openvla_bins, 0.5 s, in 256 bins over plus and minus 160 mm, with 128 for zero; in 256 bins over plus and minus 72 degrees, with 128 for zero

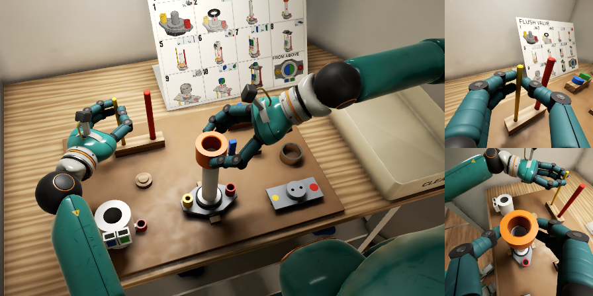R -12 -3 700, -81 41 41, -8 -79 61, 51, tips 0 -34 145, 12 34 146, -12 33 146. L -226 -79 813, 19 -65 73, 98 19 -8, 5, tips 0 12 145, 12 -11 147, -12 -11 147. Base. Camera 770, 6 -61 -79

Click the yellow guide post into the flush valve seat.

125 158 168 128 128 128 72 128 128 128 128 128 128 128 128 128 128 128 128 128 128 128 0 128 119 123 128 137 124 128 137 124 128 128 128
